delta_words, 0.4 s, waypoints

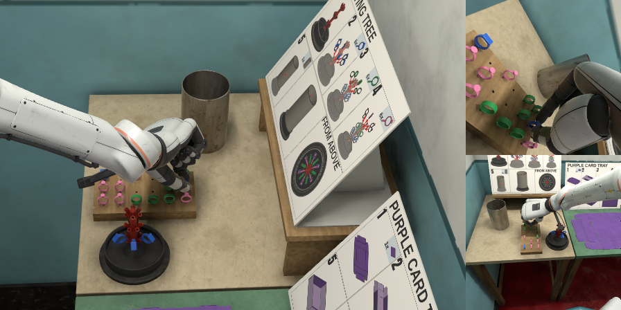R -32 1099 1069, 44 89 11, -6 -10 99, 0, tips 21 52 177, 23 79 178, 9 62 103, -14 57 91, -30 56 82. Base. Camera 1157, 4 69 72, 100 -6 0

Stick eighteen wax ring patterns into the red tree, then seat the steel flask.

R up 17t501511497i502491497m500500493r500500494l501501495 B500500500
